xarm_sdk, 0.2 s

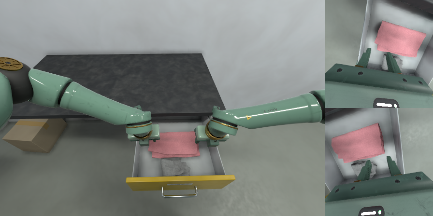R 429 -175 829, 22 4 -97, 2 -100 -4, 45. L 434 63 830, 25 -4 -97, 5 -100 5, 45. Base. Head 0 49. Camera 147 0 1365, 66 0 -75, 0 -100 0
right.set_servo_cartesian([429.5, -175.1, 828.8, -177.6, -12.8, 0.4])
right.set_gripper_position(344)
left.set_servo_cartesian([434.2, 62.9, 830.2, 177.0, -14.2, 3.4])
left.set_gripper_position(344)
base.move(0.0, 0.0, 0.0)
head.move(0.1, 48.8)

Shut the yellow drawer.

right.set_servo_cartesian([401.4, -178.8, 856.6, -180.1, -5.7, 1.3])
left.set_servo_cartesian([413.5, 97.4, 865.9, 179.3, -9.7, 2.9])
base.move(-0.2, -0.1, 0.0)
head.move(0.2, 48.8)
